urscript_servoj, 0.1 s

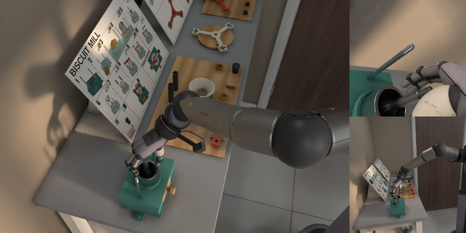R joints 109 1 -59 96 -57 61 74, 502 -441 127, 13 0 -99, 98 -13 13, 44, tips 13 11 104, 20 68 105, 5 68 106, -8 34 55. Torso joints 845. Base. Camera 668 -31 893, -32 -52 -79, -85 53 -1
servoj([1.9075, 0.0164, -1.0255, 1.6790, -0.9973, 1.0619, 1.2928])
rq_move(114)
set_thumb([0.013, 0.011, 0.104])
set_index([0.020, 0.068, 0.105])
set_middle([0.005, 0.068, 0.106])
set_ring([-0.008, 0.034, 0.055])
set_torso([0.845])
set_base([0.000, 0.000, 0.0000])

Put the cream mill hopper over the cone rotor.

servoj([1.9712, -0.0084, -1.0634, 1.7102, -1.0539, 1.0756, 1.3366])
rq_move(113)
set_index([0.019, 0.069, 0.105])
set_middle([0.006, 0.068, 0.105])
